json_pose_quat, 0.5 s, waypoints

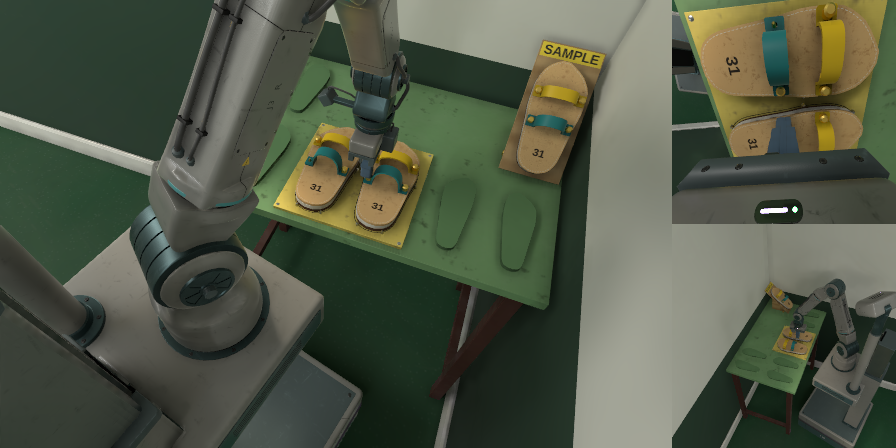R 439 -42 56, 0 -1 -100, 98 22 0, 0. Base. Camera -94 -294 700, 50 29 -82, 55 -84 3
{"arm": {"position": [0.439, -0.042, 0.056], "rotation": [0.004, 0.626, 0.779, -0.002], "gripper": 0.000}, "base": [0.000, 0.000, 0.000]}

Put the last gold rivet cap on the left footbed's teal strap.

{"arm": {"position": [0.479, -0.053, 0.099], "rotation": [0.057, 0.638, 0.765, -0.073], "gripper": 0.014}}
